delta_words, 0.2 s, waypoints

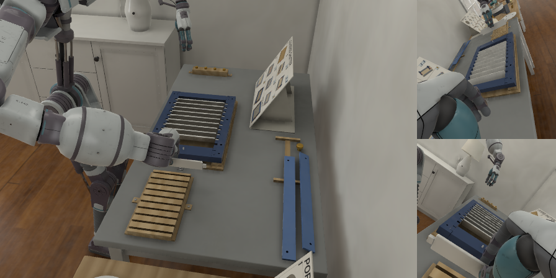R -126 815 1002, 6 95 30, 16 -31 94, 0, tips 20 48 153, 28 68 155, 6 68 154. L -121 744 1805, 1 100 0, -31 0 95, 50, tips 22 -23 153, 29 -93 155, 6 -93 154. Base. Camera 1736, 0 59 81, 100 0 0

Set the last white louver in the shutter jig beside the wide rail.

R right 13 down 1 away 62 tipaway 7 tipright 2 open 1t505527488i501481492m500491496 L right 0 open 1t500500500 B500500500
